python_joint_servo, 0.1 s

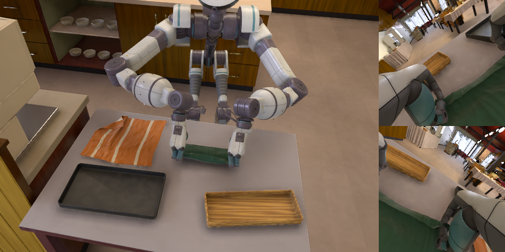R joints 113 41 -74 95 -135 79 -116, 903 -177 28, 5 0 -100, 98 -19 5, 0, tips 24 45 134, 28 66 136, 9 56 80. L joints 103 26 -56 86 41 -77 37, 937 49 29, 6 -1 -100, -98 19 -6, 0, tips 24 -45 134, 28 -65 136, 9 -55 79. Torso joints 268. Base. Camera 1760 -144 997, -74 0 -67, -1 100 2
right.servo_j([1.965, 0.716, -1.288, 1.660, -2.363, 1.373, -2.023])
right.gripper.move(0.000)
right.move_thumb(0.024, 0.045, 0.134)
right.move_index(0.028, 0.066, 0.136)
right.move_middle(0.009, 0.056, 0.080)
left.servo_j([1.793, 0.450, -0.985, 1.496, 0.719, -1.340, 0.648])
left.gripper.move(0.000)
left.move_thumb(0.024, -0.045, 0.134)
left.move_index(0.028, -0.065, 0.136)
left.move_middle(0.009, -0.055, 0.079)
torso.move(0.268)
base.move(0.000, 0.000, 0.000)

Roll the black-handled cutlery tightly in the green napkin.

right.gripper.move(0.033)
right.move_thumb(0.020, 0.020, 0.145)
right.move_index(0.022, 0.097, 0.147)
right.move_middle(0.009, 0.055, 0.087)
left.gripper.move(0.032)
left.move_thumb(0.020, -0.020, 0.145)
left.move_index(0.022, -0.098, 0.148)
left.move_middle(0.009, -0.055, 0.092)
